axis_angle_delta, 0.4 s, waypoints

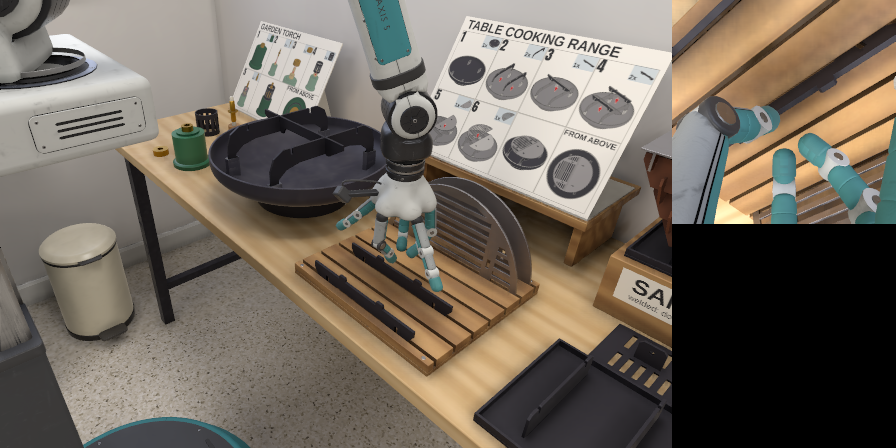R 492 -235 70, 4 0 -100, 100 1 4, 22, tips 0 -19 147, 112 -36 130, 11 16 147, -11 16 147, -111 -36 131. Base. Camera -51 -716 568, 54 65 -53, 77 -63 1

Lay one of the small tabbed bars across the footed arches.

position: 0.0 0.1 -4.9; rotation: -0.15 0.99 0.02 0.5; gripper: 2.2; thumb: 0.0 0.0 0.0; index: 0.2 0.0 -0.2; middle: 0.0 0.0 0.0; ring: 0.0 0.0 0.0; little: -0.3 -0.1 -0.4
base: 0.0 0.0 0.0
